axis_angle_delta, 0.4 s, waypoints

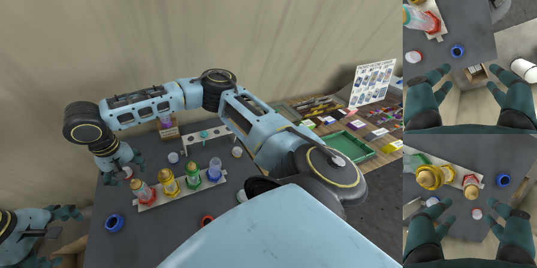R 411 13 218, 1 2 -100, 0 100 2, 59, tips 19 -38 131, 19 38 131, -19 35 131, -19 -35 132. L 345 200 221, 0 -1 -100, -78 63 0, 66, tips 19 41 131, 19 -41 131, -19 -41 131, -19 41 131. Base. Camera 114 -47 628, 51 -42 -76, -63 -78 0

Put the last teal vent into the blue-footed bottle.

right position: 2.6 -15.2 -0.5; rotation: -0.99 -0.14 0.07 0.4; gripper: 6.1; thumb: 0.0 -0.1 0.0; index: 0.0 0.2 0.0; middle: 0.0 0.3 0.0; ring: 0.0 -0.3 0.0
left position: 0.0 -0.1 0.0; gripper: 6.6; index: 0.0 0.0 0.1; middle: 0.0 0.0 0.0; ring: 0.0 0.0 0.0
base: 0.0 0.0 0.0
